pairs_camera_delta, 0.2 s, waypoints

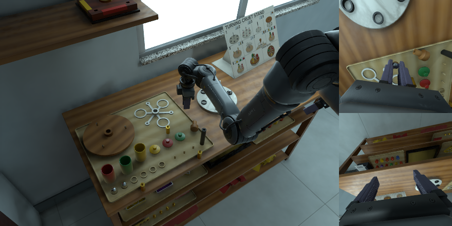R 632 -29 1093, -22 36 91, -84 39 -37, 94. L 78 -39 1184, 0 69 73, 12 72 -68, 18. Base. Camera 923, 0 -68 -73

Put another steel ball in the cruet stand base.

R: position x=+0 y=+0 z=+0 rotation rx=-0.4 ry=+0.3 rz=+0.1 | L: position x=+32 y=-34 z=+39 rotation rx=+0.5 ry=+7.8 rz=+8.4 grip=-18 | base forward=+0 left=+0 turn_left=+0.0
